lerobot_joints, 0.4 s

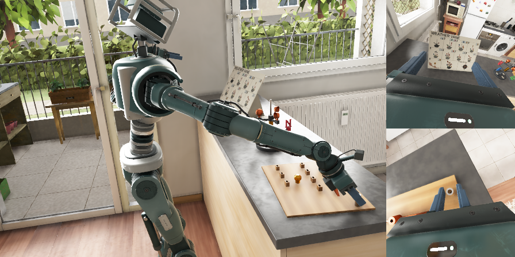R joints 77 68 -103 63 -97 29 23, 570 -600 35, 58 -19 -79, -32 -95 -1, 28. L joints -42 44 96 118 104 -73 159, 275 554 371, 95 -7 -29, -7 -100 -1, 110. Torso joints 483. Base. Camera -75 -1347 612, 19 92 -33, 97 -23 -9
{"right_j1.pos": 76.8, "right_j2.pos": 68.0, "right_j3.pos": -103.3, "right_j4.pos": 62.5, "right_j5.pos": -97.0, "right_j6.pos": 28.8, "right_j7.pos": 23.2, "right_grip.pos": 26, "left_j1.pos": -41.6, "left_j2.pos": 44.4, "left_j3.pos": 95.7, "left_j4.pos": 118.2, "left_j5.pos": 104.0, "left_j6.pos": -72.7, "left_j7.pos": 159.2, "left_grip.pos": 100, "t1.pos": 483.2, "forward.pos": 0.0, "left.pos": 0.0, "turn_left.pos": 0.0}

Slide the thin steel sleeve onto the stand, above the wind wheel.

{"right_j1.pos": 78.8, "right_j2.pos": 67.2, "right_j3.pos": -107.0, "right_j4.pos": 61.9, "right_j5.pos": -95.4, "right_j6.pos": 27.6, "right_j7.pos": 23.1, "right_grip.pos": 26, "left_j1.pos": -41.6, "left_j2.pos": 44.6, "left_j3.pos": 95.8, "left_j4.pos": 118.1, "left_j5.pos": 104.0, "left_j6.pos": -72.8, "left_j7.pos": 159.4, "left_grip.pos": 100, "t1.pos": 481.9, "forward.pos": 0.0, "left.pos": 0.0, "turn_left.pos": 0.0}
